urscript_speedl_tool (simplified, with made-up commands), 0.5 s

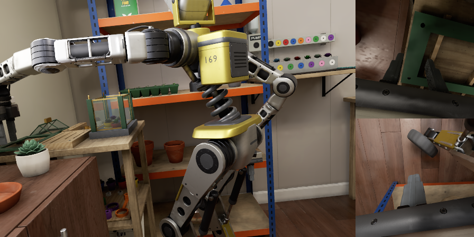R 302 505 1084, 0 99 -14, -98 -3 -20, 0. L -619 151 823, 0 100 0, -2 0 100, 41. Base. Camera 1033, -2 17 99, 99 10 0

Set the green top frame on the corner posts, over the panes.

right: speedl(in_tool([0.000, 0.000, 0.000, 0.00, 0.00, 0.00]), a=5)
right: rq_move(254)
left: speedl(in_tool([-0.002, 0.001, 0.075, 0.00, 0.00, 0.00]), a=5)
left: rq_move(159)
set_base([0.000, 0.000, 0.000])
